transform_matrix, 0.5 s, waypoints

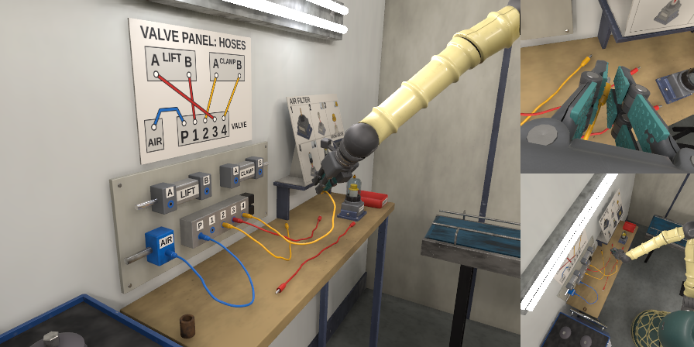R 770 -453 183, 60 -42 -68, -57 -82 1, 11. Camera 382 558 485, 50 -83 -24, -86 -51 0
matrix: 0.563 -0.569 0.599 0.770 -0.384 -0.822 -0.420 -0.453 0.731 0.006 -0.682 0.183; gripper: 0.011

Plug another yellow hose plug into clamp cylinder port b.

matrix: 0.496 -0.151 0.855 0.847 -0.086 -0.988 -0.124 -0.377 0.864 -0.012 -0.503 0.234; gripper: 0.000
